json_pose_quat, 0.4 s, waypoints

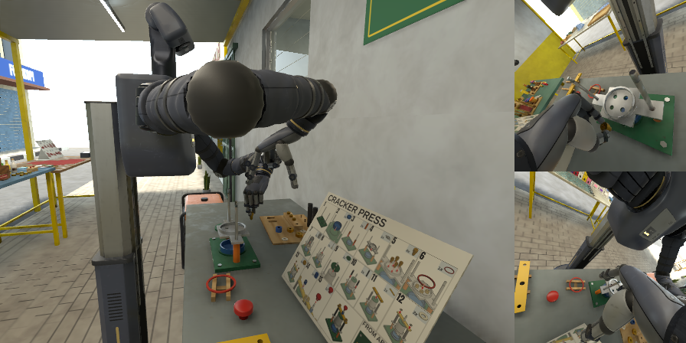R 319 -266 332, 0 0 -100, -80 60 0, 96, tips 15 -12 123, 24 103 125, 6 106 125, -10 40 66, -21 39 59. L 330 51 151, 0 -2 -100, 64 76 -2, 5, tips 16 -33 124, 16 -61 125, 7 -45 63, -10 -43 56, -22 -42 51. Base. Camera 162 -871 466, 20 97 -17, 98 -20 1
{"right": {"position": [0.319, -0.266, 0.332], "rotation": [0.002, -0.446, 0.895, -0.001], "gripper": 0.096, "thumb": [0.015, -0.012, 0.123], "index": [0.024, 0.103, 0.125], "middle": [0.006, 0.106, 0.125], "ring": [-0.010, 0.040, 0.066], "little": [-0.021, 0.039, 0.059]}, "left": {"position": [0.330, 0.051, 0.151], "rotation": [0.004, 0.343, 0.939, -0.010], "gripper": 0.005, "thumb": [0.016, -0.033, 0.124], "index": [0.016, -0.061, 0.125], "middle": [0.007, -0.045, 0.063], "ring": [-0.010, -0.043, 0.056], "little": [-0.022, -0.042, 0.051]}, "base": [0.000, 0.000, 0.000]}

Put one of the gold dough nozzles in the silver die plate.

{"right": {"index": [0.024, 0.105, 0.124], "ring": [-0.010, 0.040, 0.065]}, "left": {"position": [0.276, 0.016, 0.139], "rotation": [0.004, 0.355, 0.935, -0.014], "gripper": 0.000, "thumb": [0.017, -0.043, 0.121], "index": [0.017, -0.050, 0.122], "ring": [-0.011, -0.042, 0.056]}}
